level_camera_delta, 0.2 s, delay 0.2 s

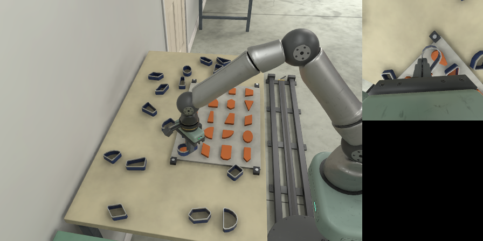R -6 836 718, 0 100 0, -61 0 79, 1. Base. Camera 915, -3 69 72, 100 5 0

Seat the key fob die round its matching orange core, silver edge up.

R501500518500465500499
